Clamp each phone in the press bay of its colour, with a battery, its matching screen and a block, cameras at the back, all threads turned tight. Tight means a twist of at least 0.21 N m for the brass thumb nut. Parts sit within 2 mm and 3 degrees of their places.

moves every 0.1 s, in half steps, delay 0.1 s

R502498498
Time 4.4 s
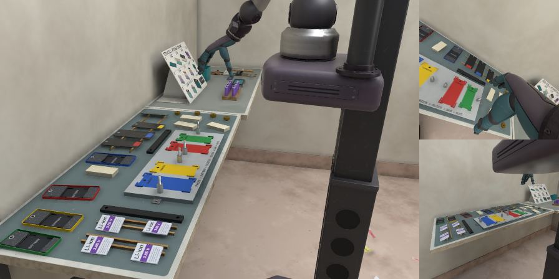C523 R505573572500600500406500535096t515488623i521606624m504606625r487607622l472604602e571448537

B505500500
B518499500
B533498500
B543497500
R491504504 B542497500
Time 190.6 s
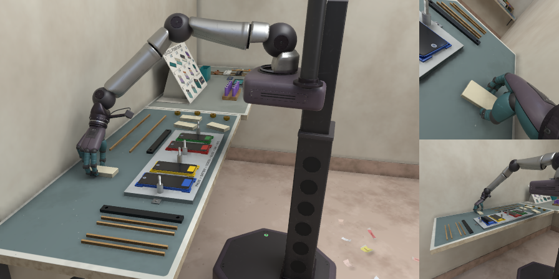C523 R408642516500600500477500403039t515519625i523574625m506573625r490541557l478541552e473534574

R565436477
R601440463
R629454453r499501499
R645470448
R652484445500498498500
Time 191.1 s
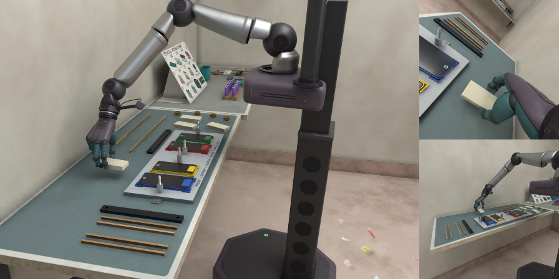C523 R423632510499600500477499403039t515519625i523574625m506573625r490543556l478541551e477517578

R656492442
R656498444
R646504446500498500500
R629508453
R599510464500498500500
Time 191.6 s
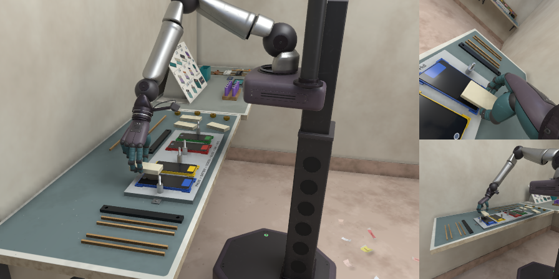C523 R452631499500600500478500402039t515519625i523574625m506573625r490543556l478541551e480511577

R567514476
R536512489
R518508496
hold
hold
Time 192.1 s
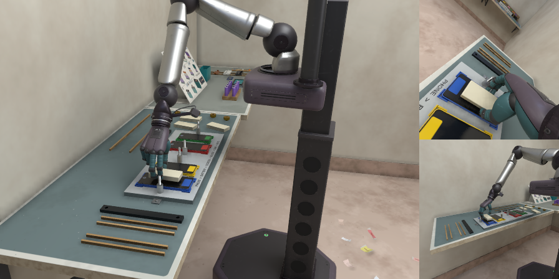C523 R463633495500600500479500402039t515519625i523574625m506573625r490543556l478541551e479512575

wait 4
R502506500
R500514498
R499516496
R500512498
hold
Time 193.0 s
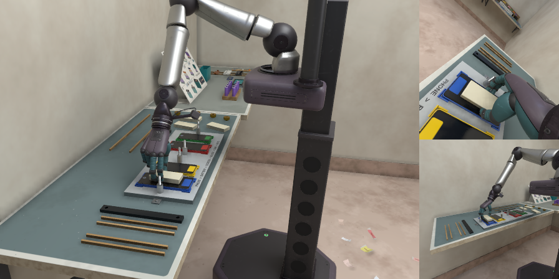C523 R463636494500600500479500402039t515519625i523574625m506573625r490543556l478541551e478514575

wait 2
R502500502t500511498i500494499m500495499
Rt500504500i500498500m500498500
Rt500499500i500501500m500501500
Rt500497500i500503500m500503500
Rt500495500i500505500m500505500
Rt500495500i500506500m500506500r500498504l500499501
